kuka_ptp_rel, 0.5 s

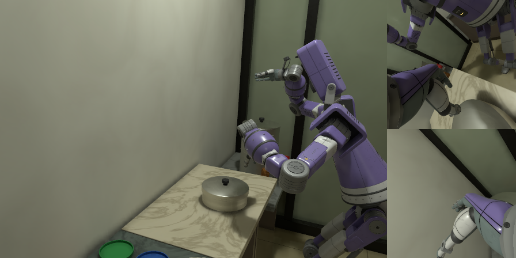R joints 103 53 -25 133 30 -115 138, 500 -290 548, 95 25 -17, 23 -97 -12, 96, tips 15 -12 123, 21 106 124, 4 106 125, -13 107 122. L joints 65 64 -30 122 108 -81 -75, 394 177 198, 31 -15 -94, 44 90 0, 31, tips 15 -15 124, 15 -79 126, 6 -44 74, -10 -40 66. Torso joints 428. Base. Camera 98 1574 744, 37 -89 -27, -92 -39 3

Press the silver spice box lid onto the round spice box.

END
